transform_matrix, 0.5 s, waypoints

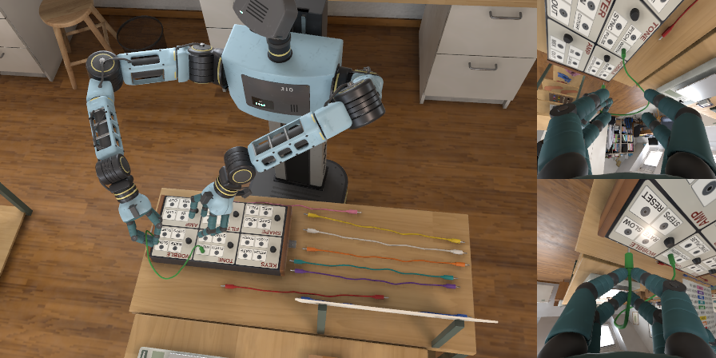R 581 -238 142, 48 46 -75, -68 74 2, 2, tips 19 -5 131, 19 13 131, -19 5 130, -19 -6 130. L 534 -88 225, 41 -43 -80, 74 68 1, 44, tips 19 30 131, 19 -30 131, -19 -30 131, -19 30 131. Base. Camera 965 296 1383, -45 -19 -87, -26 96 -8
right matrix: -0.562 -0.676 0.475 0.581 -0.499 0.736 0.458 -0.238 -0.660 0.020 -0.751 0.142; gripper: 0.002; thumb: 0.019 -0.005 0.131; index: 0.019 0.013 0.131; middle: -0.019 0.005 0.130; ring: -0.019 -0.006 0.130
left matrix: -0.538 0.737 0.409 0.534 0.598 0.676 -0.431 -0.088 -0.594 0.013 -0.804 0.225; gripper: 0.044; thumb: 0.019 0.030 0.131; index: 0.019 -0.030 0.131; middle: -0.019 -0.030 0.131; ring: -0.019 0.030 0.131
base: 0.000 0.000 0.000

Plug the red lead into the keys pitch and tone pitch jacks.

right matrix: -0.562 -0.676 0.476 0.581 -0.505 0.737 0.450 -0.238 -0.655 0.012 -0.755 0.118; gripper: 0.000; thumb: 0.019 0.004 0.127; index: 0.019 -0.001 0.125; middle: -0.019 -0.005 0.124; ring: -0.019 0.005 0.124
left matrix: -0.463 0.822 0.330 0.538 0.742 0.564 -0.362 0.031 -0.484 0.078 -0.872 0.251; gripper: 0.045; thumb: 0.018 0.030 0.132; index: 0.019 -0.031 0.131
